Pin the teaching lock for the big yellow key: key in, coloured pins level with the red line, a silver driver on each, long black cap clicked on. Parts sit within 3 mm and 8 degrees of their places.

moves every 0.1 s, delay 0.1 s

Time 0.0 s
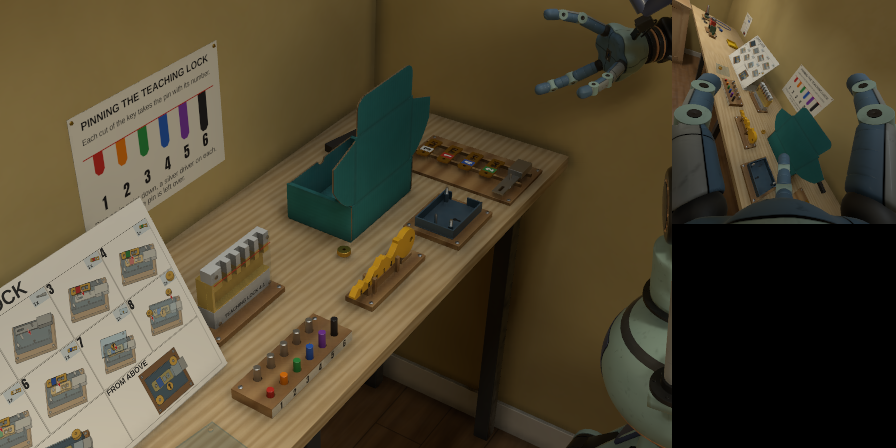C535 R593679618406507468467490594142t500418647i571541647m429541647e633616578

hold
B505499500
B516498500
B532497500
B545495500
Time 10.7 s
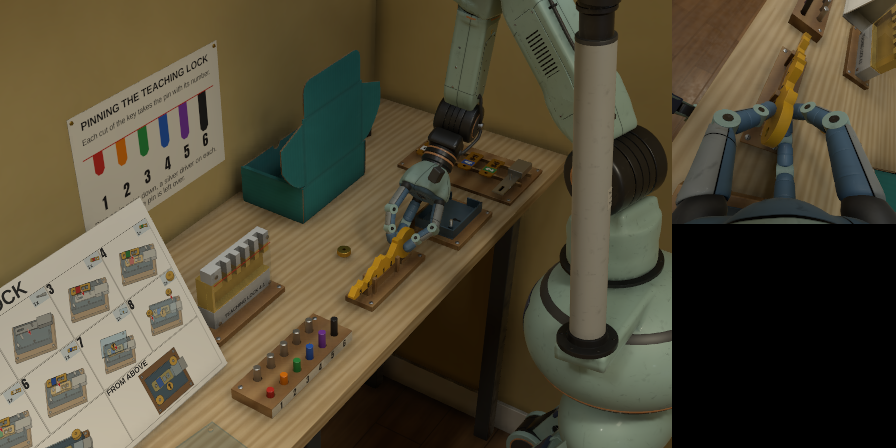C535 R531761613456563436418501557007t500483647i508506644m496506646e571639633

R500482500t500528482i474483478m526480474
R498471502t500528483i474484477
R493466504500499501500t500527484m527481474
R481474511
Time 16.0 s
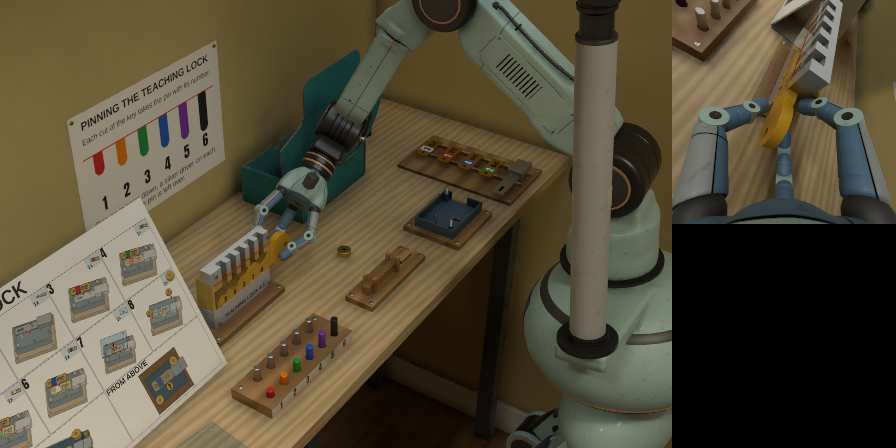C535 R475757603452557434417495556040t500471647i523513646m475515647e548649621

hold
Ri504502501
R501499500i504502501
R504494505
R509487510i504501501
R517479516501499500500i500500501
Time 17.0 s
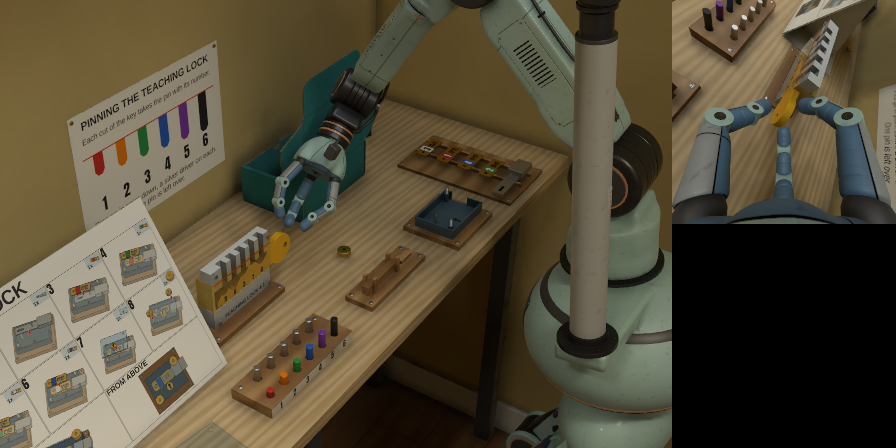C535 R487743604460566437411489544032t500477647i521512647m478512647e560636616

R513493461520481497500t500504499i496498498m504498499
R510498463520481497500t500511495i487492493m513493494
R510501465519481497500t500504498i495497498m504498498
R509503465519481497500t500507497i491495496m509495496
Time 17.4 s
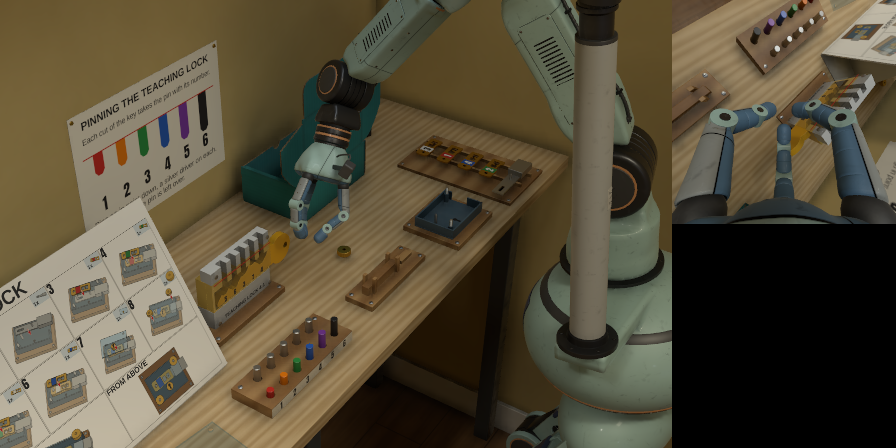C535 R492742590478583449403484517016t500484644i514508644m486508644e564629606

R509503465520482497500t500494503i506504504m495503504
R510503464520482497500m495503503
R511504463519481497500
R511507461519481498500t500498501
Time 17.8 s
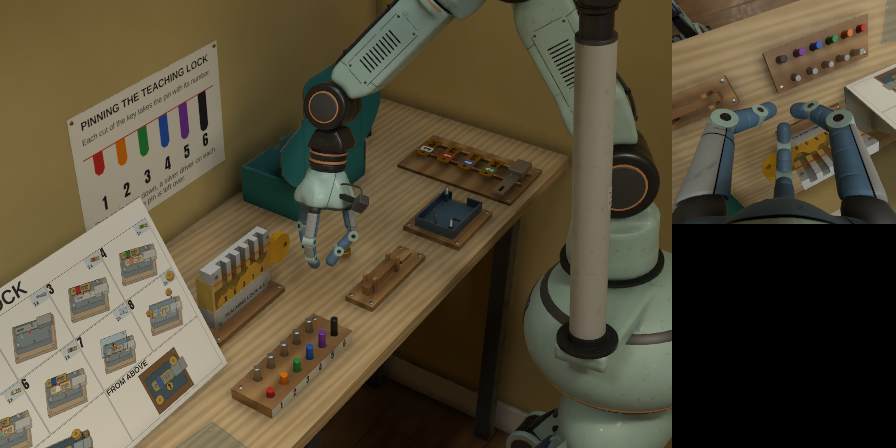C535 R497744575493596472402488485022t500480646i516509646m484509646e565626594

R512511460519482498500
R510520468516486498500
R507529479511490498500
R503527490506494499500
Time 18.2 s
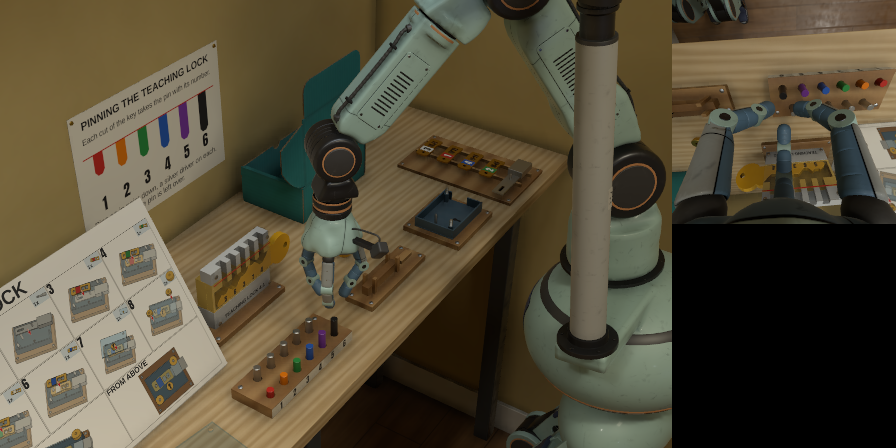C535 R502753560500600498409499459025t500480647i518510647m482510646e560629580

R501519497
R501510501
hold
hold
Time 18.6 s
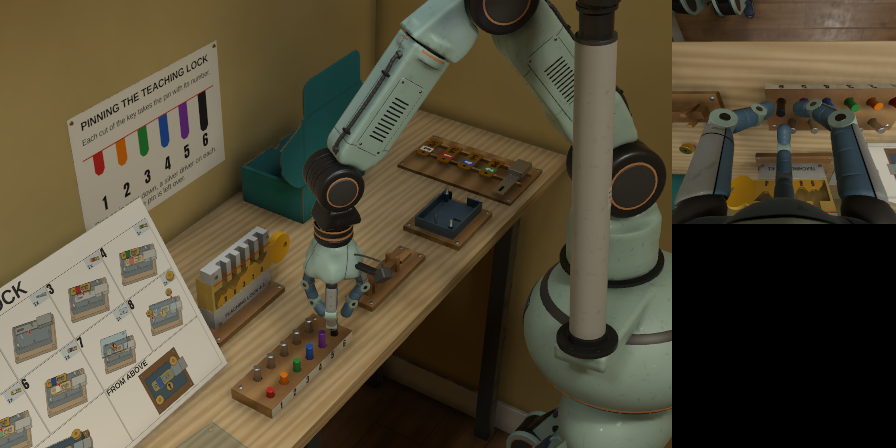C535 R502758560500600500410500457025t500480647i518510647m482510646e556632579

hold
hold
R500503502
R499507504
R499509504
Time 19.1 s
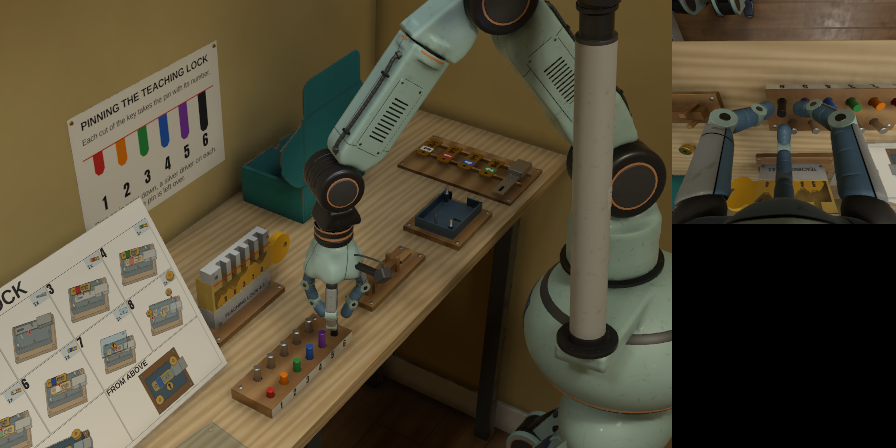C535 R502759560500600500410500457025t500480647i518510647m482510646e556632579

R500509502t500505500i495497500m504498500
R500506501
R500503500t500505500m504498500
Rt500505500i495497500m504498500
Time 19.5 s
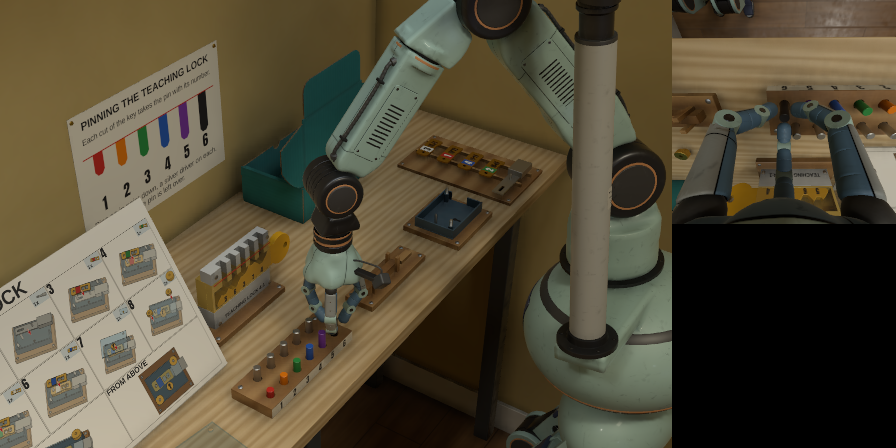C535 R502762561500600500410500457017t500484647i514508647m485509646e554633579

Rt500505500i495497500m504498500
Rt500505500m504498500
R500498500m504497500
R500491500t500509495i488493492m511493493
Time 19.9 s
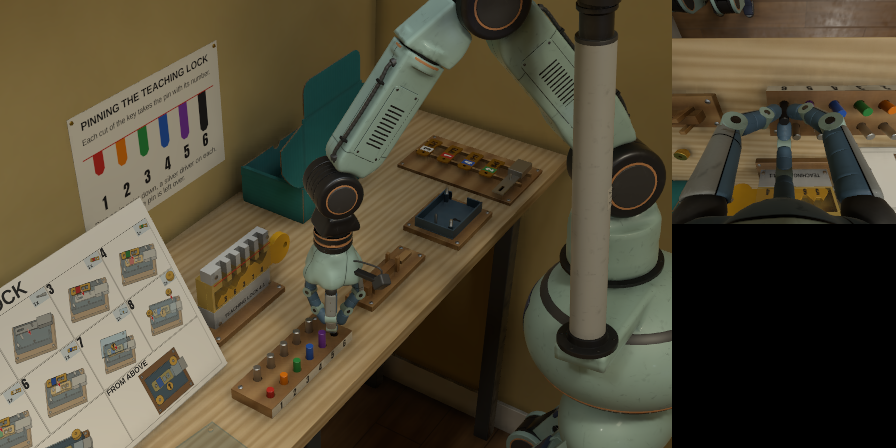C535 R502762561500600500410500457009t500488647i511506648m488507647e554633579

R500481500t500517489i478487483m521488485
R497469501t500516490i479488485m519489486
R491461503t500509495i488493492m511494493
R478463508t500510495i486492491m513493492
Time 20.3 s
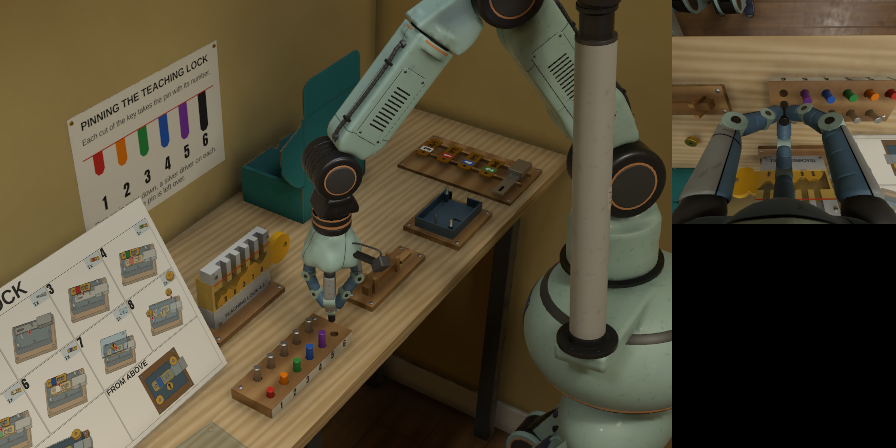C535 R500749562500600500410500457006t500490646i509505646m489506646e561629581

R464468513t500513493i482490488m517490489
R457472516t500516491i479488485m521488486
R456474517t500517490i477487484m522488485
R455476517t500518489i477487483m523487484
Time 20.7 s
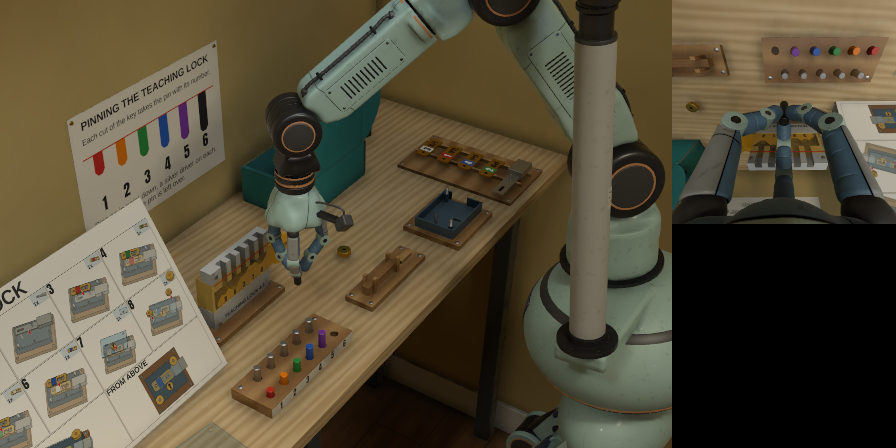C535 R485738567501600500410500457006t500490646i509505646m489506646e558630583

R455479516
R456487516m522488484
R461495514500499501500
R472503510
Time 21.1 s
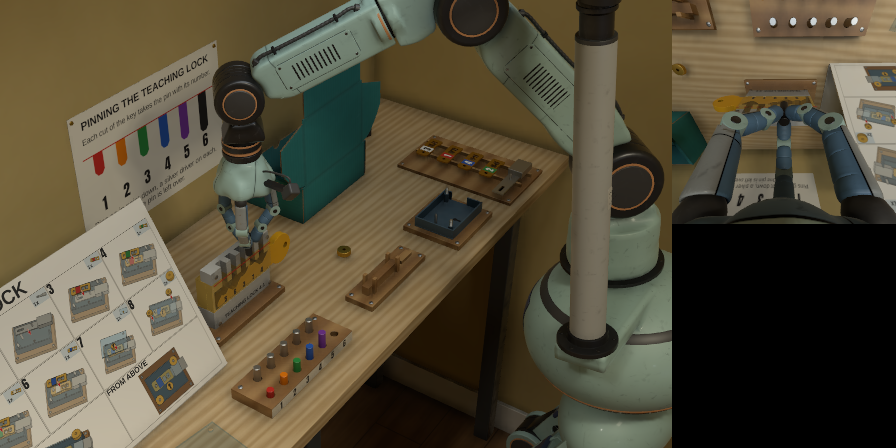C535 R466730574501600500410501457005t500490646i509505646m489506646e548638584

R483507506
R493505503i476486482m523487483
R498502501
hold
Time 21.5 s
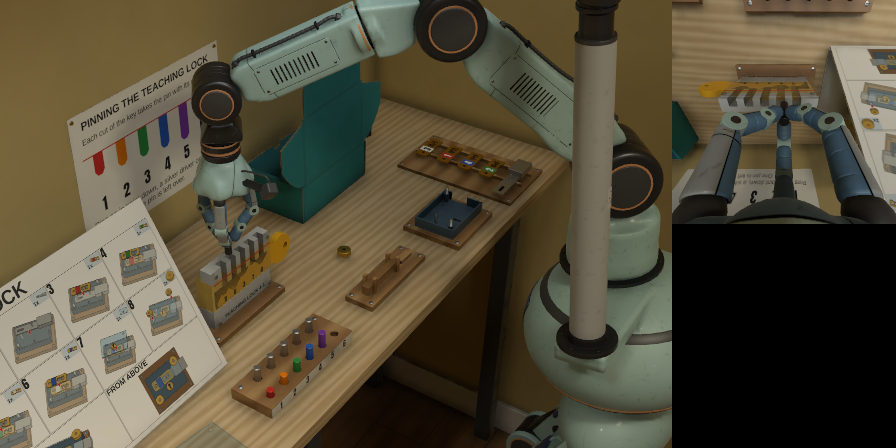C535 R460732577500600500410500457005t500490646i509505646m490506645e542644585

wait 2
R501502502
R501505505
R500508504
R500510501
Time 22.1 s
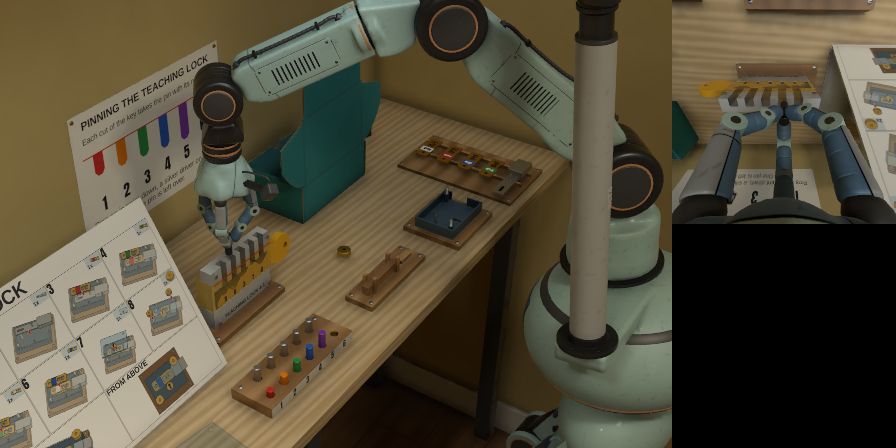C535 R460733578500600500410500457005t500490646i509505646m490506645e542644585

R500510500
R501510500t500514492i481490487m518490488
R501511500t500505498i493496497m506497497
R500510500t500499500i501500500m499500500
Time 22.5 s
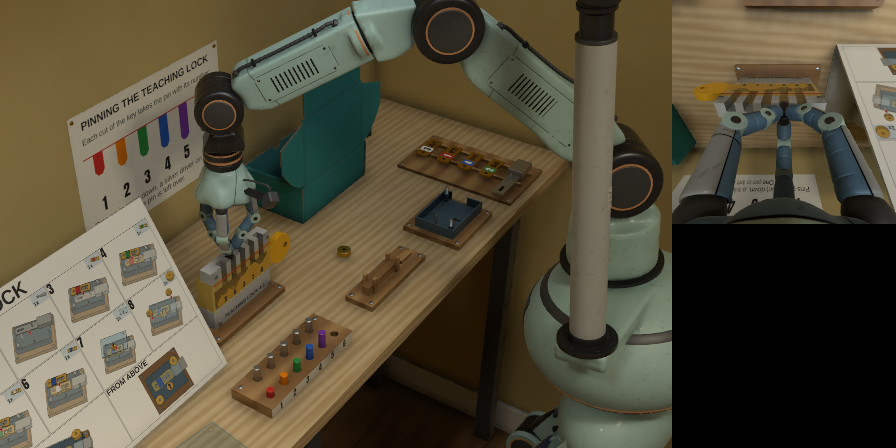C535 R460737578500600500410500457005t500490646i509505646m490506645e541645585

R500506500t500497500i503501500m497501500
Rt500495500i504502500m496502500
Rt500491500i508505500m493504500
Rt500490500i509506500
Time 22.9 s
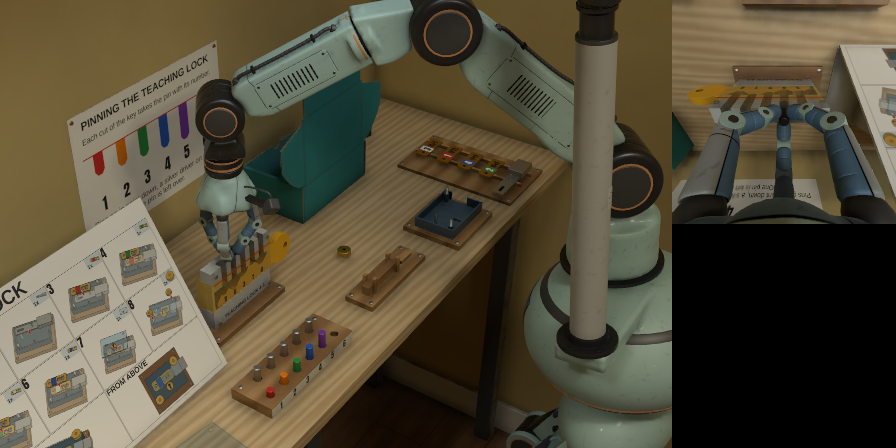C535 R460740578500600500410500457011t500487646i511506646m487507646e540646585

Rt500490501i509506501
Rt500493501i507504501m499501501
Rt500497501i502501500m501500500
Rt500508497i489494495m511494495
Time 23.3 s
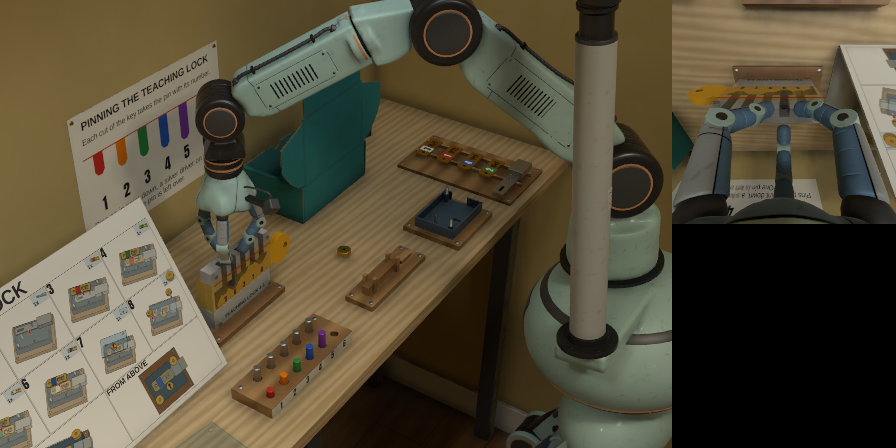C535 R460740578500600500410500457029t500477646i520512646m481511646e540646585

Rt500518493i477487488m521488488
Rt500525487i469482479m529483479
Rt500518491i479487486m520488486
Rt500488506i512508507m488508507
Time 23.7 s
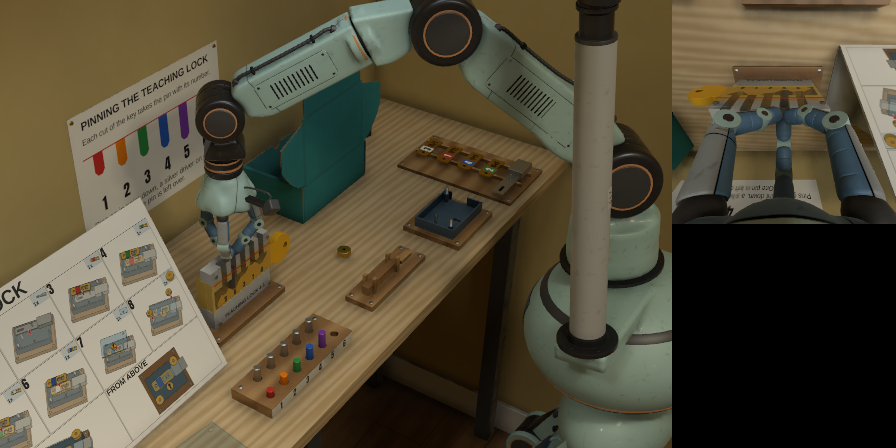C535 R460740578500600500410500457000t500491641i505502639m494502639e540646585

Rt500488506
Ri512508507
hold
R500500499t500496501
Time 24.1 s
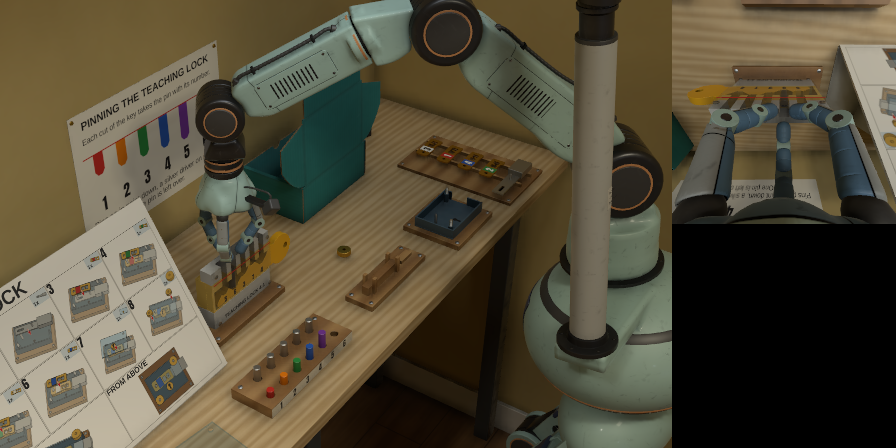C535 R460740578500600500410500457019t500482645i515509645m485508645e540646585

R503496498
R508491495t500497501
R518492488t500500501
R528498482t500501500
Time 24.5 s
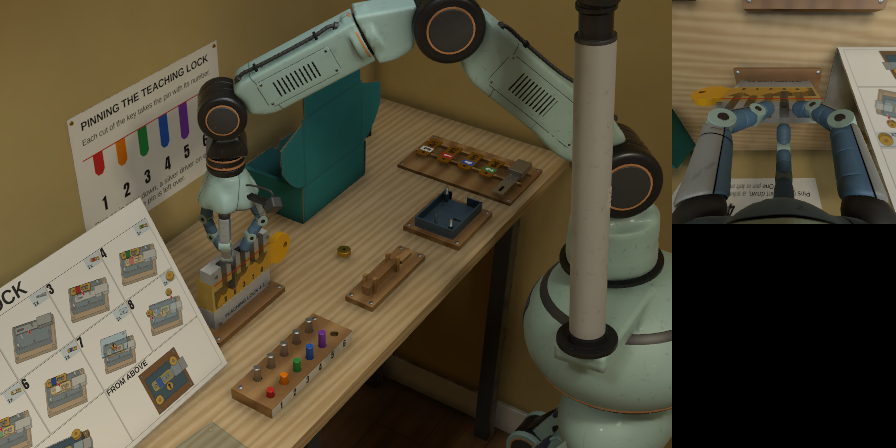C535 R462738577500600500410500457025t500478647i517510647m483510646e542644585

R535505478
R539509474
R540512474
R540514475
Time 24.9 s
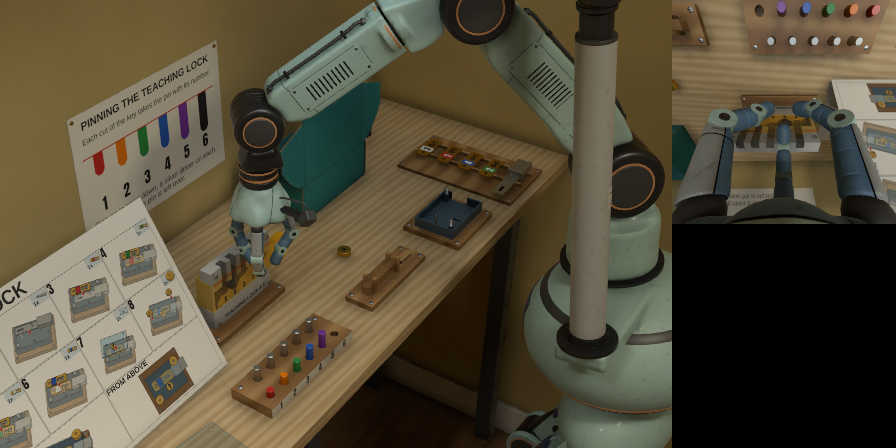C535 R478740566499600500410499457024t500479647i517510647m483510646e553634581

R538517476
R536519477500501499500
R526524483
R515528490
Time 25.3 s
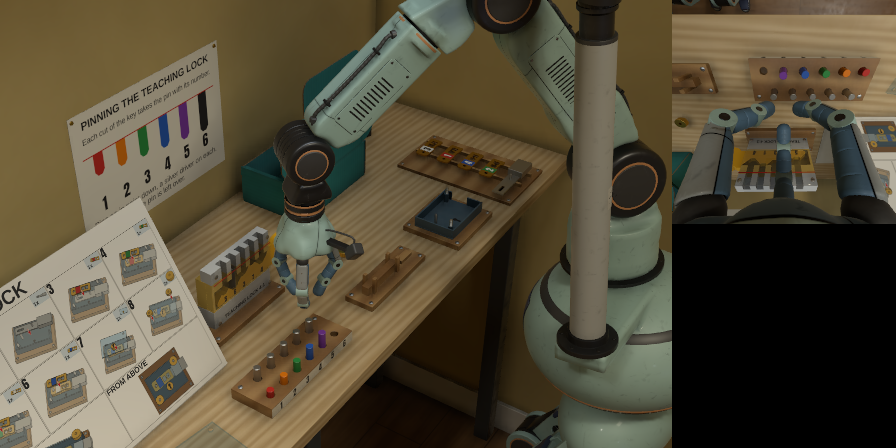C535 R494748556500600500410500457024t500479647i517510647m483510646e557631577

R507528496
R502525499i499500500
R500520500t500505498i494497497m505498498
R500515500t500502500i499499500m501500501
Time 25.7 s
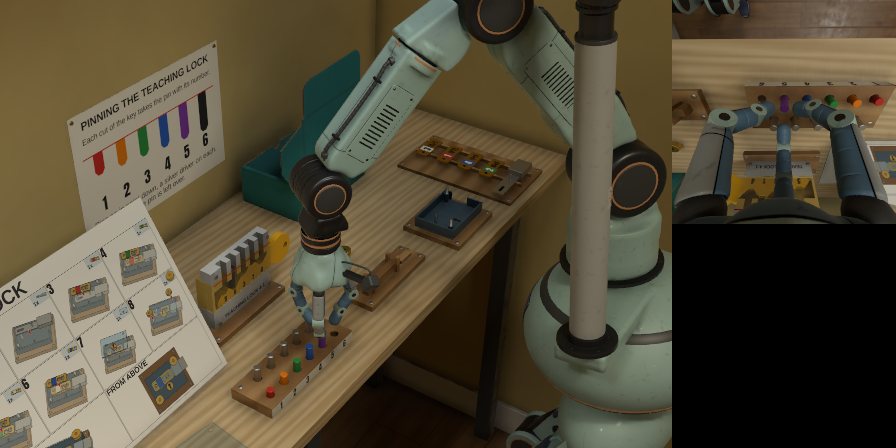C535 R497759554500600500410500457024t500479647i517510647m483510646e553634576

R500508500t500506498i493496497m507496497
R500503500t500510496i487492494m512493494
Rt500499501i502501501m499501501
hold
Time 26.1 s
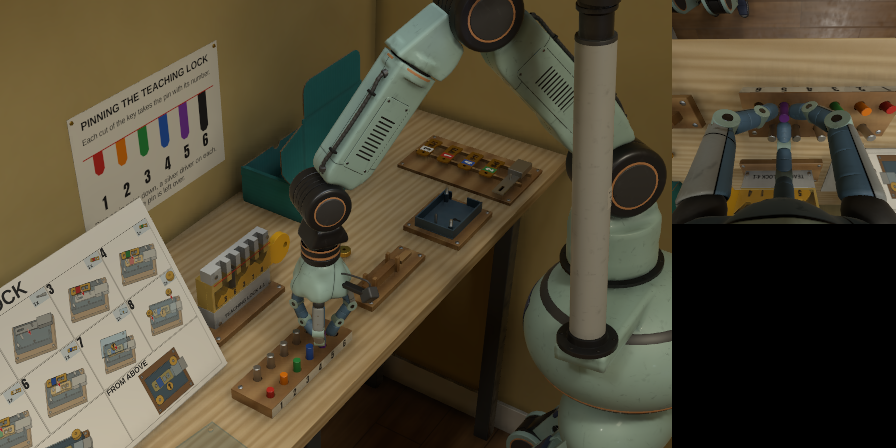C535 R497763554500600500410500457008t500487644i509505644m490506643e551636575

R500500500t500494502i508505503m493504503
Rt500497501i504502502m496502502
Rt500499500i501501500m499500500
hold
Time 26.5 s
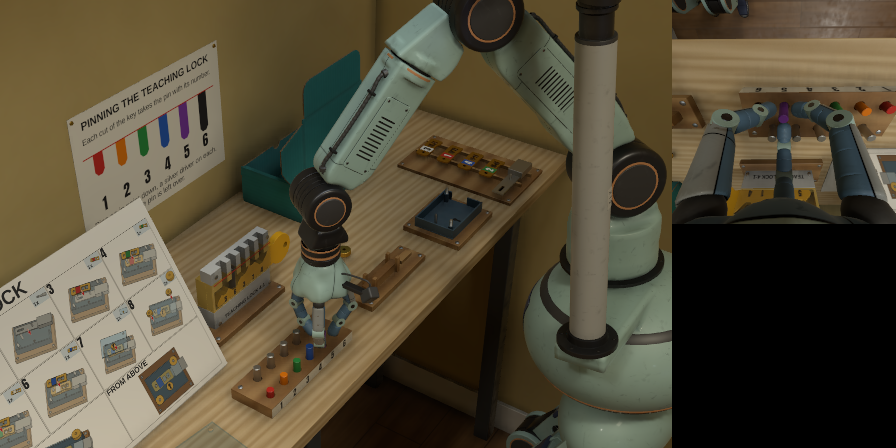C535 R497763554500600500410500457022t500481647i516509647m484510647e551636575

hold
R499501500500499500500t500505500i496498500m504498500
R499502501m504498500
Rt500505500i496498500m504498500
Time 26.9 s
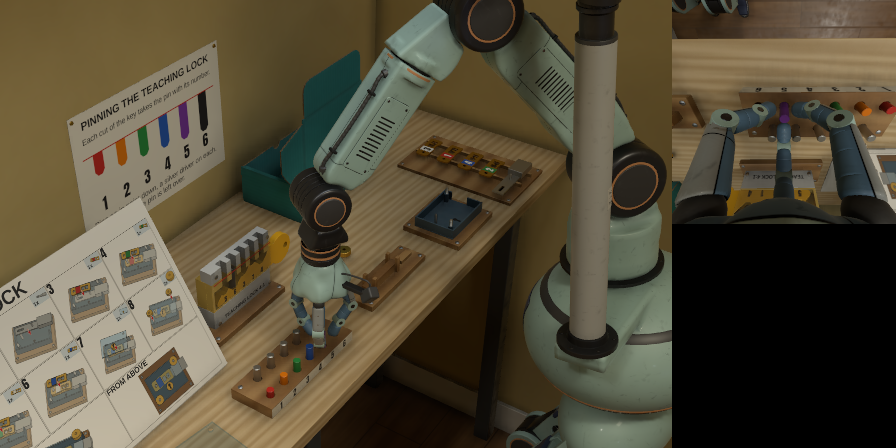C535 R497763554500600500410500457020t500482647i516509646m484509647e551636575

Rt500505500i496497500m505497500
Rt500504500i496497500
R500499500t500509495i488493493m512493493
R500491500t500518489i477487483m523487483
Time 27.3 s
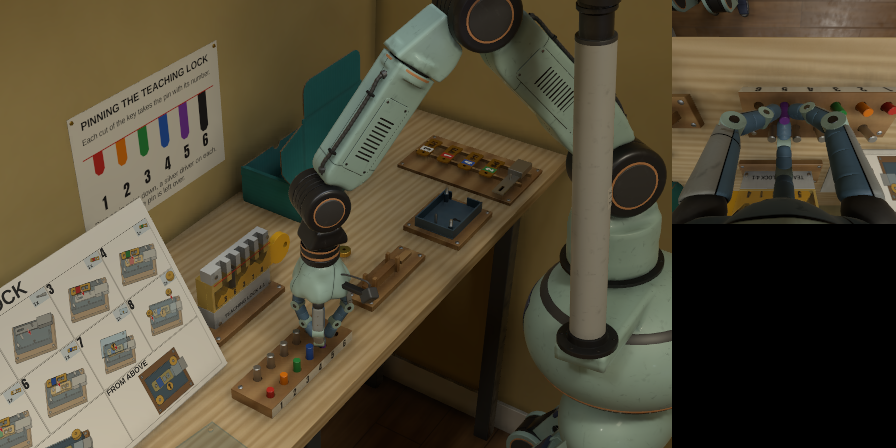C535 R497763554500600500410500456010t500488647i512507647m489507647e550637575

R499481500t500521486i473485478m527485478
R496469501t500519488i476486481m524486481
R492460504t500521487i474485479m526485479
R479462510t500522486i472485477m528484477
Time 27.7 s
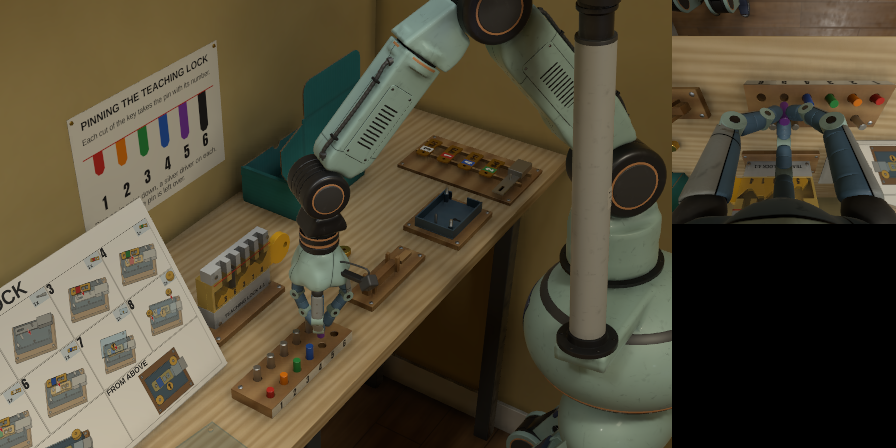C535 R496755554500600500410500457005t500490645i510505645m490505646e555633576

R466468516t500522485i472484476m528484476
R458471519
R457473520
R456475521i471484476m529485476
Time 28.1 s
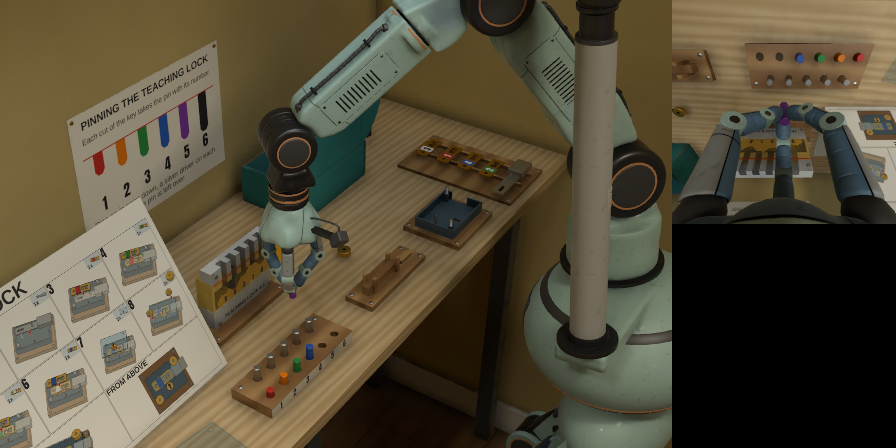C535 R483740560500600500410500457005t500490645i510505645m490505645e555633580

R456478521
R458486520
R463495517t500522486i471483475m530485475
R474503512
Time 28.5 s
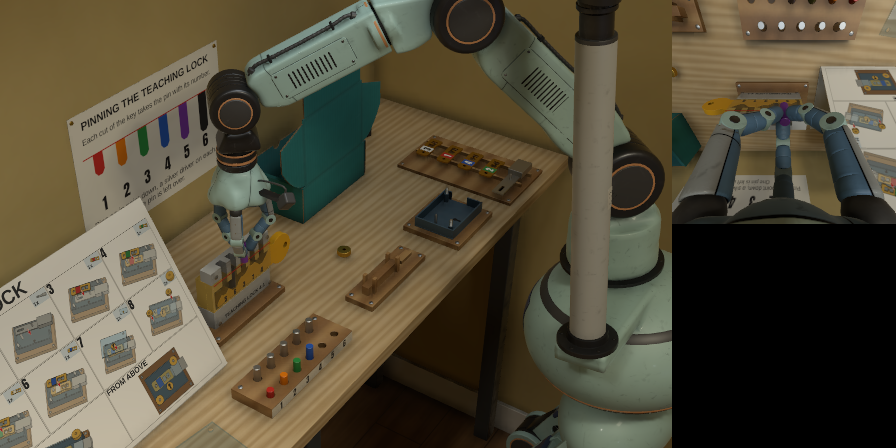C535 R464731570501600500410501457005t500490645i509506645m490504645e545641582

R484507507
R493505503
R498502501
hold
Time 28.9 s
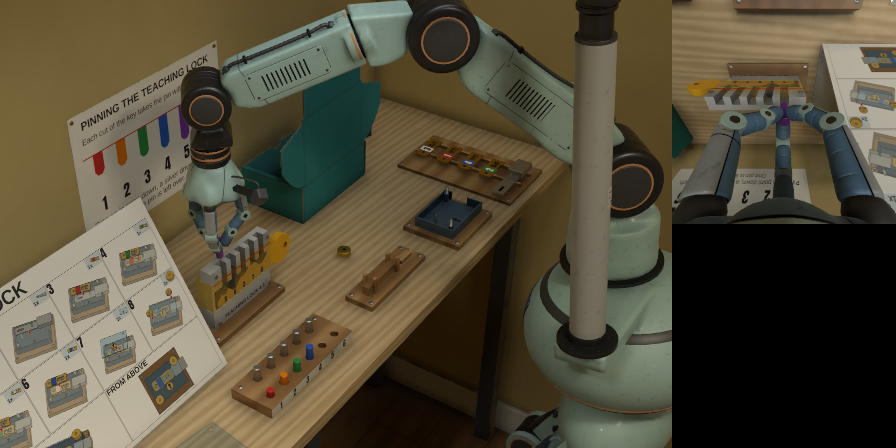C535 R456732573501600500410501457005t500490645i509506645m490504645e539648583

hold
Rm531486475
hold
hold
R501504499500500502500
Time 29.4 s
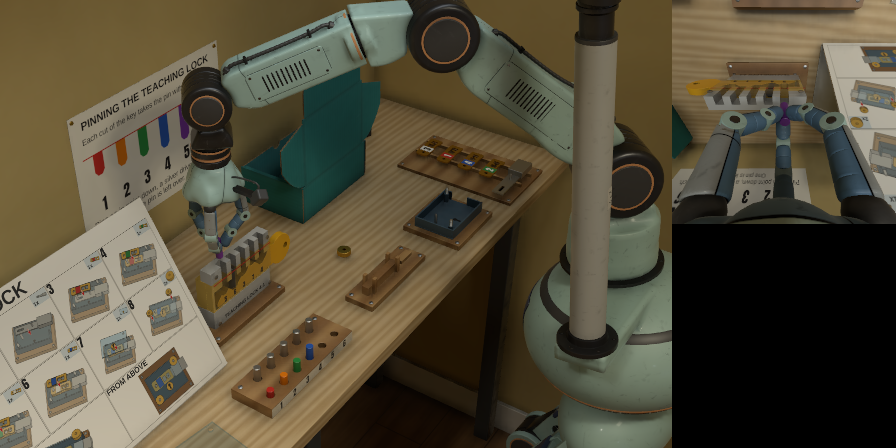C535 R456732574500600500410500457005t500490645i510506645m490505645e539648583

R501507499500500503500
R501509499
R501512500500500501500t500517490i477486482m525489482
R500513500t500506497i491495495m509496495
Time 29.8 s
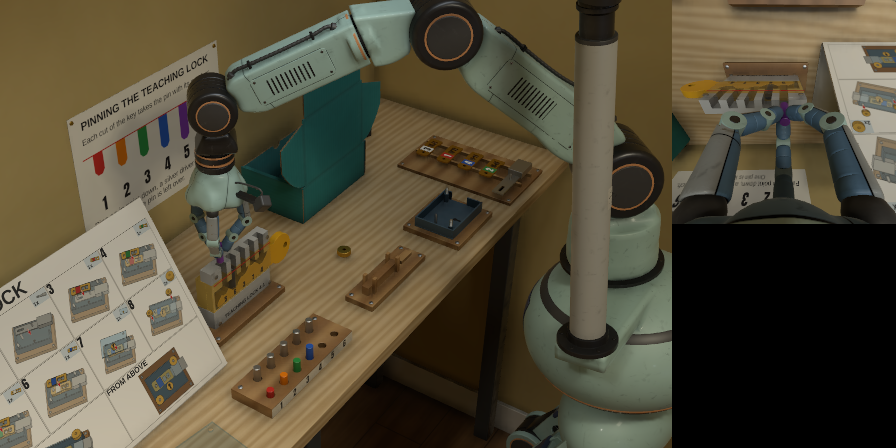C535 R457736573497600500410498457005t500490645i510506645m490505645e540647583

R500512500t500499500i501500500m499500500
R500507500t500497500i502502500m497501500
R500502500t500495500i504502500m496502500
Rt500492500i506504500m494504500
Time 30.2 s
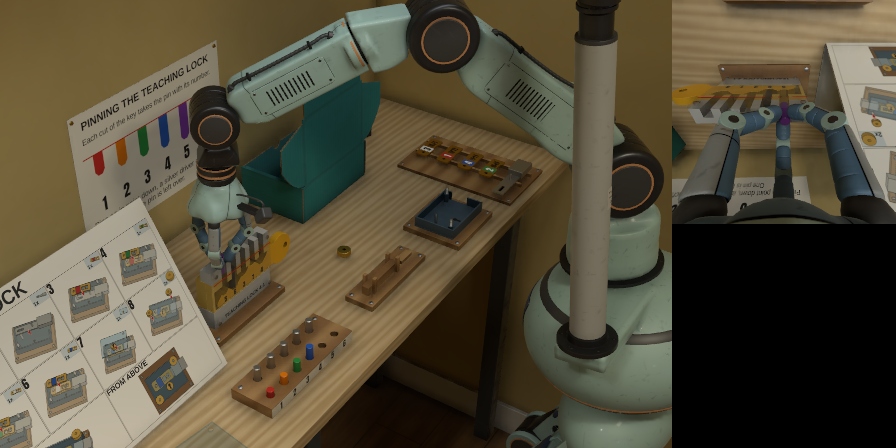C535 R457740573497600500410498457009t500488645i511507646m488505646e539648583

Rt500493501m494505501
Ri504502501m496503501
hold
Rt500497501
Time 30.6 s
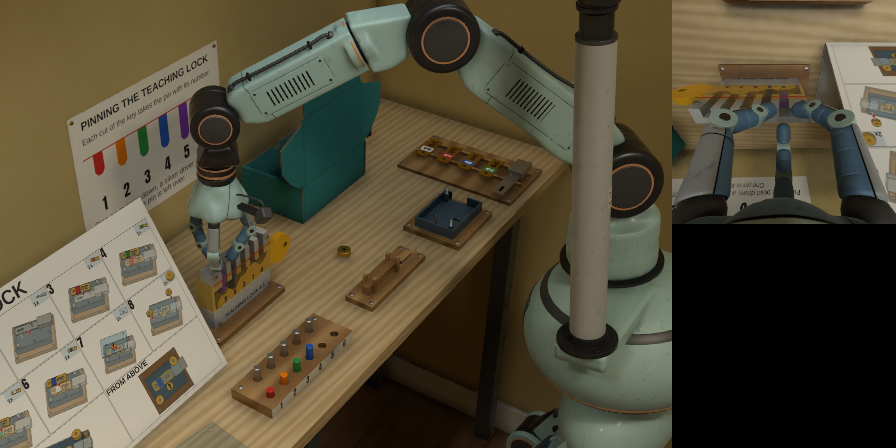C535 R457740573497600500410497457023t500481646i517510646m482510646e539648583

hold
Rt500497501
hold
R501500499t500498502
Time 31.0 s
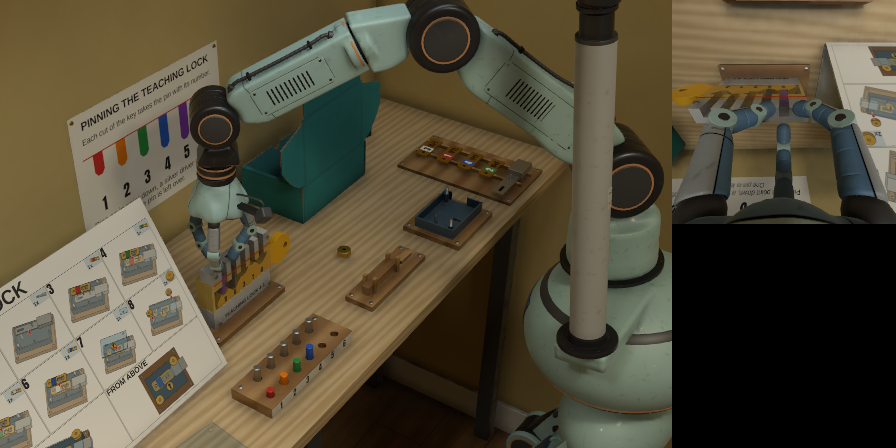C535 R457740573497600500410497457024t500480646i518510647m482510647e539648583

R504496497
R509492494
R519494487t500501500
R528500480t500501499
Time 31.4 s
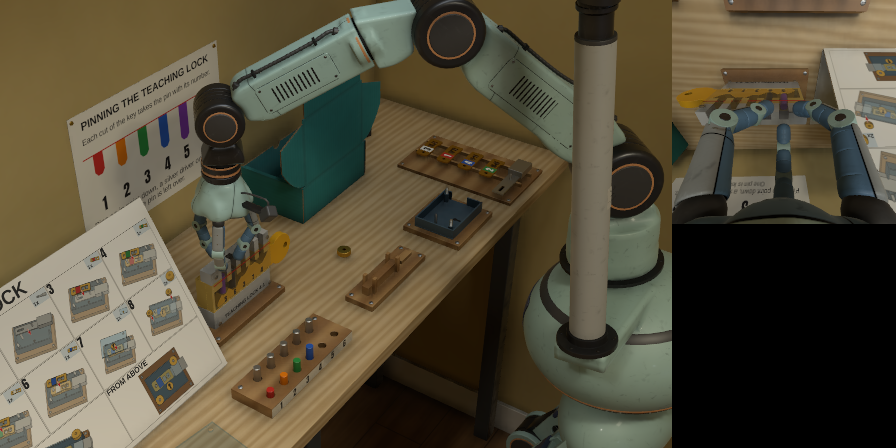C535 R461737570497600500410497457025t500478648i518510647m482510647e543644582

R534506475500500499500t500501499
R537510472500500498500t500501499
R538514471500500498500
R538516472500500498500
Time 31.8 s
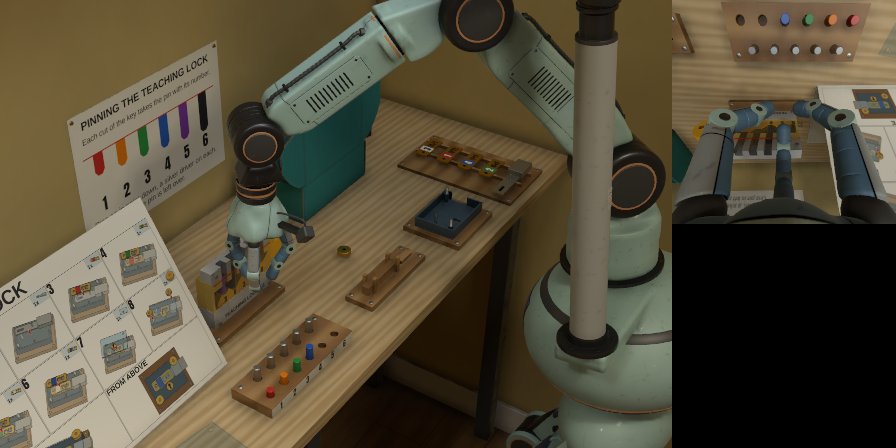C535 R477742558498600501410499457025t500479647i518510647m482510647e550637578

R536518474
R534521476
R524525483499500499500
R514529490
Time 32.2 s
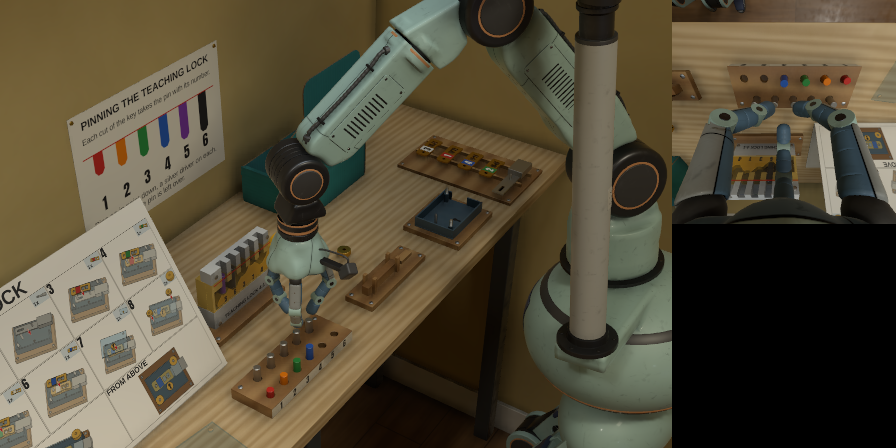C535 R491751548499600500410499457024t500480647i518510647m482510647e553635574

R506529495
R502525499t500501500i499500500m501500500
R500519500t500505498i494497497m506497497
R500515500t500501500i499500500m501500500
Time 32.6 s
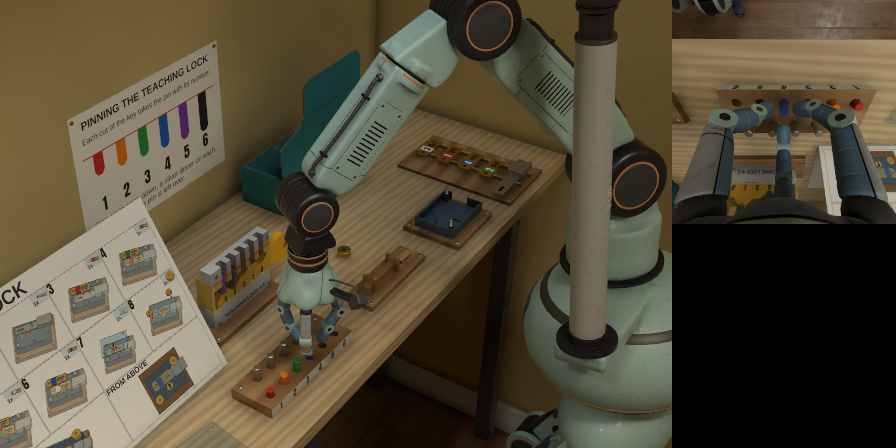C535 R492761547500600500410500457024t500480647i517510647m482510647e550638572

R500508500t500505498i493496497m507496497
Rt500509496i489493494m511494494
Rt500501500i499499500m502499500
Rt500496502i505503503m495503503
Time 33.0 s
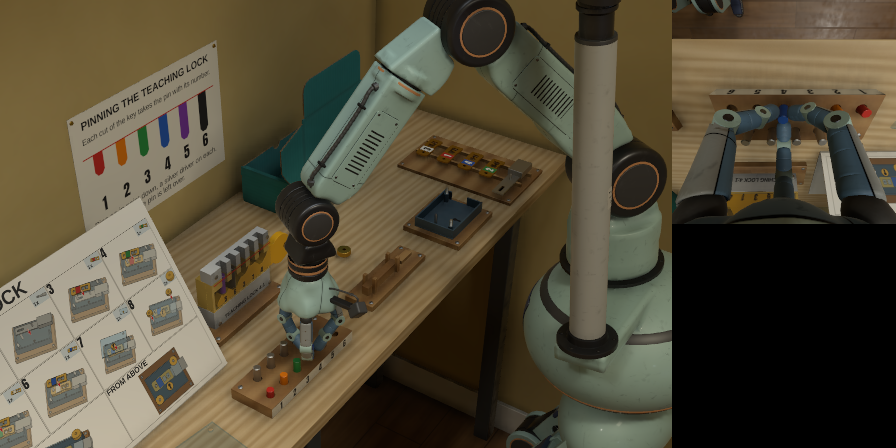C535 R492764547500600500410500457008t500486644i510506643m490506643e547640571

Rt500494503i507504504m493504504
hold
Rt500499501i502501501m498501501
Rt500501500
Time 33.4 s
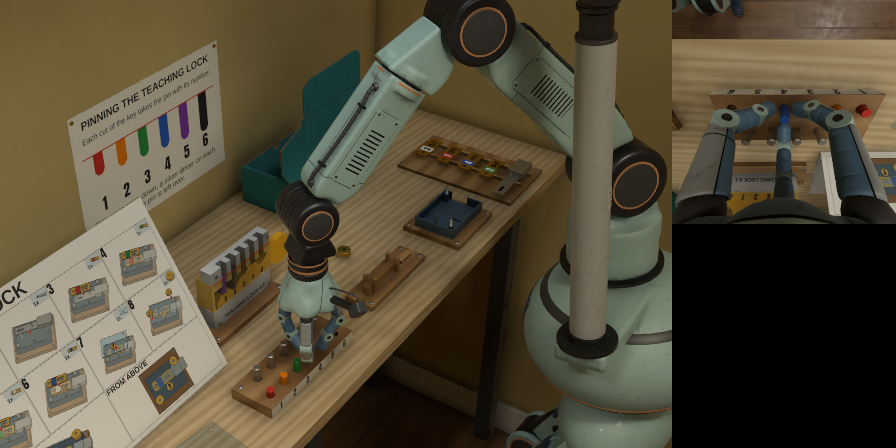C535 R492764547500600500410500457022t500481647i516509647m483509647e548640571

hold
hold
hold
hold
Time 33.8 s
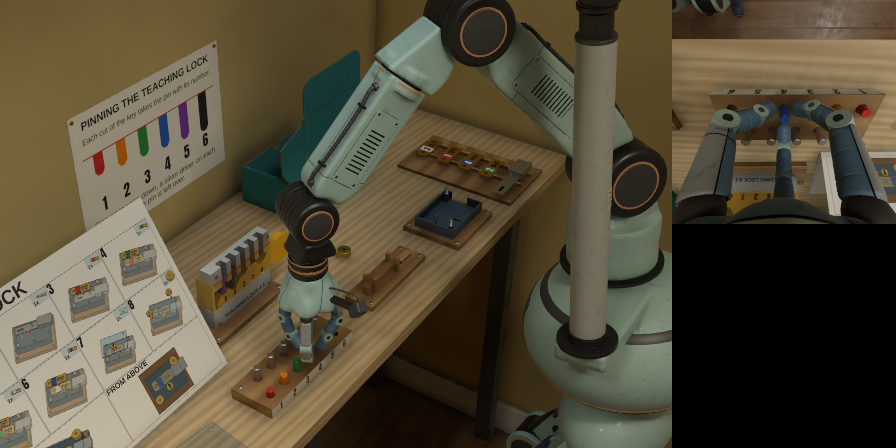C535 R492764547500600500410500457021t500482647i516509647m483509647e548640571

hold
hold
hold
hold
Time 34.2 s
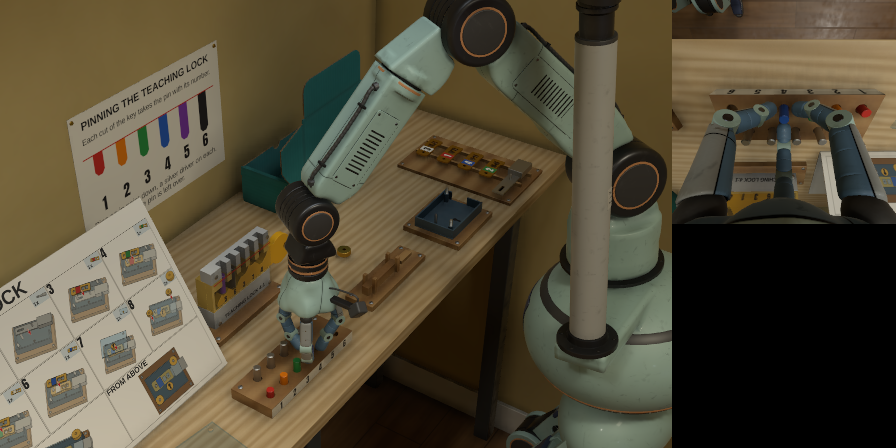C535 R492764547500600500410500457021t500482647i516509647m483509647e548640571

hold
hold
hold
hold
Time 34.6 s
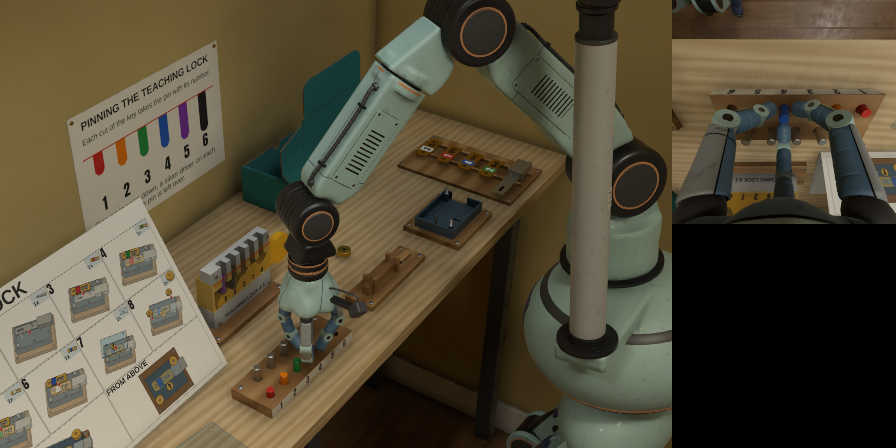C535 R492764547500600500410500457021t500482647i516509647m483509647e548640571

Rt500502500i498499500m502499500
R499501501t500506500i495497500m505497500
Rm506497500
Rt500506499i494497499m506497499
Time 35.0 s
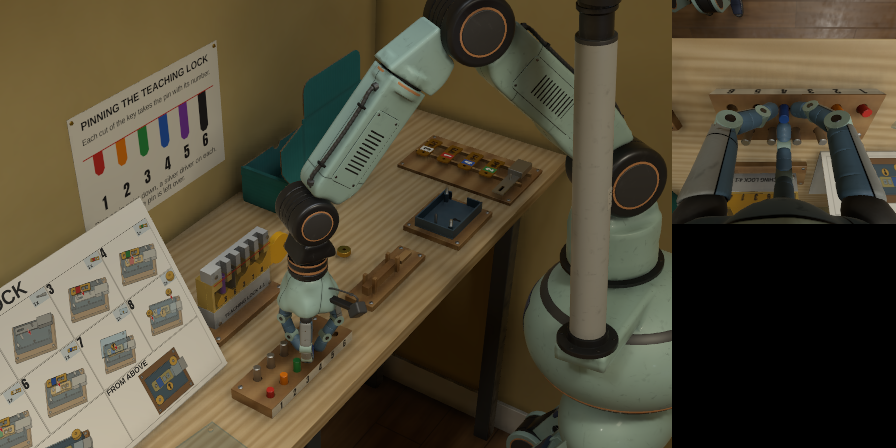C535 R492764547500600500410500457015t500485647i514508647m486508647e547640571

Ri495497498m505497498
Rt500511495i486492492m513492492
R500498500t500517490i479488485m521488485
R500492500t500518489i478487484m522487484
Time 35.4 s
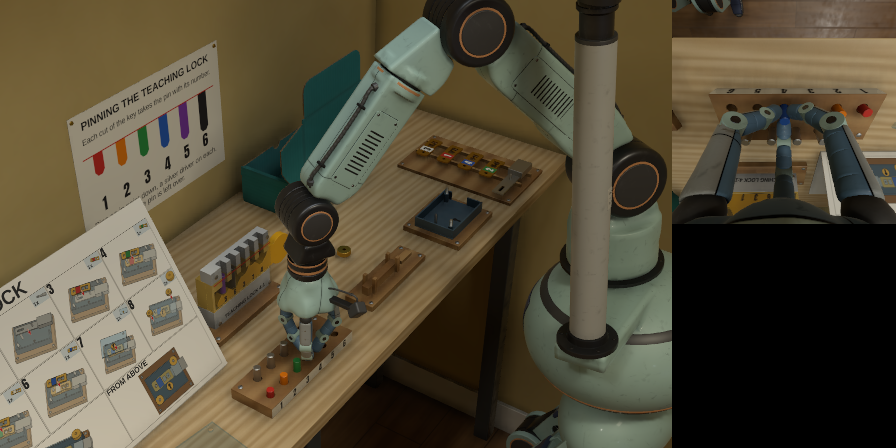C535 R492764547500600500410500457007t500489646i510506646m490506646e547640571

R499483500t500516490i479488485m521488485
R499472502t500517490i478487484m522488484
R497464506t500518489i476487483m524487483
R491464518i476486482
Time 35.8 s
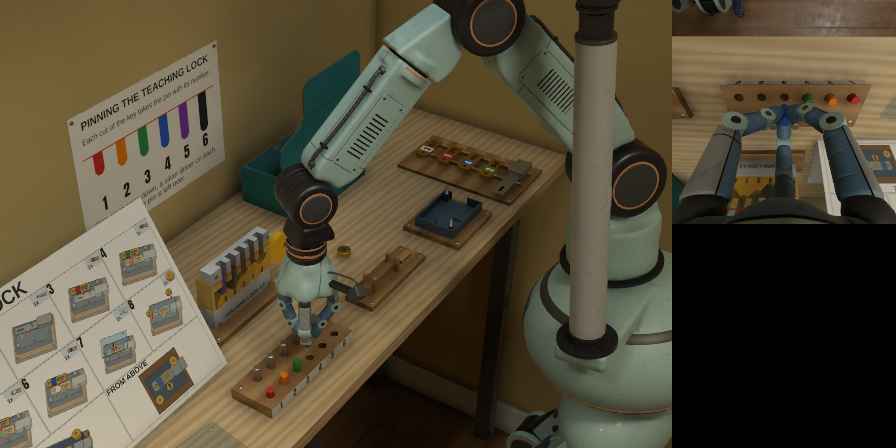C535 R491753548500600500410499457005t500490646i510506646m490506646e553635574

R485470531m524486482
R481475539
R479477541m524487483
R479478542
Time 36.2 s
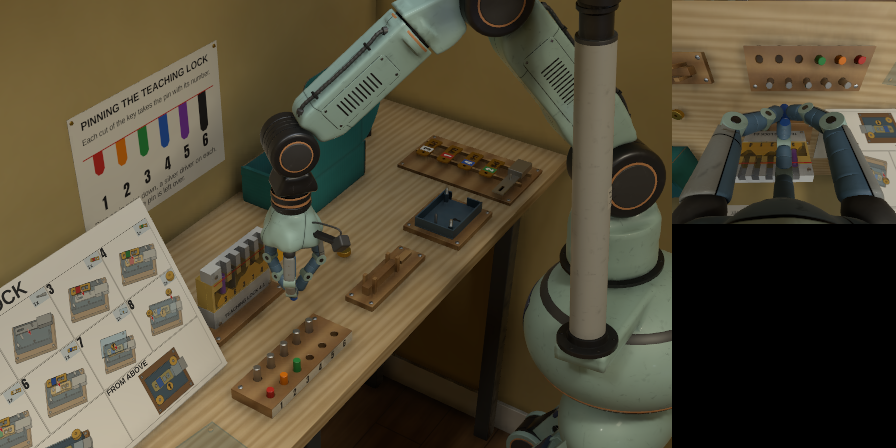C535 R485742561500600499410500457005t500490646i510506646m490505646e555632579

R479479542
R479481542
R480484541
R482490538
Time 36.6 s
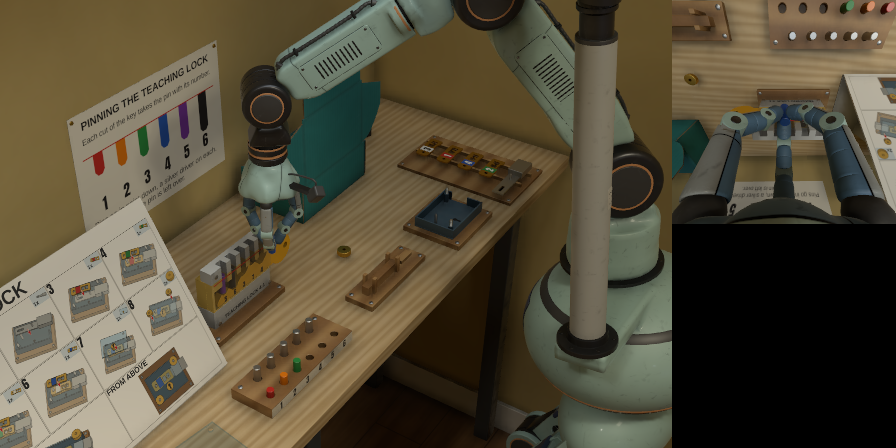C535 R476733580500600499410500457005t500490646i510506646m490506646e554633586

R484497533
R488504524
R493507514501501500500
R497505506
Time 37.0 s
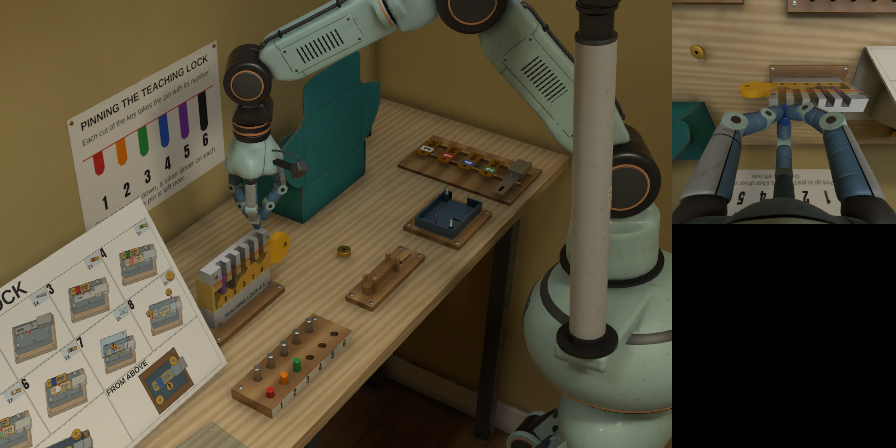C535 R470733593500600500410500457005t500490646i510506646m490506646e549637592

hold
hold
hold
hold
R501504499500500501500
